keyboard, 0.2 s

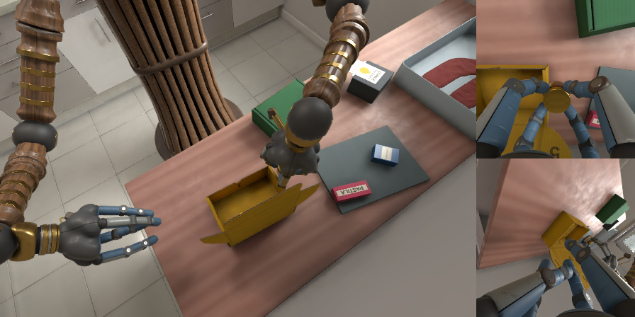R -287 620 132, 70 67 24, 64 -74 21, 0, tips 0 29 159, 32 5 190, -1 36 190, -32 4 189. L 89 666 314, -6 99 12, 31 -10 95, 44, tips 0 32 179, 30 0 179, 1 -31 180, -35 -1 179. Base. Camera 1575, -7 89 46, 100 8 0

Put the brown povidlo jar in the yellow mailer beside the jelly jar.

L> a41 r1 s24 x15
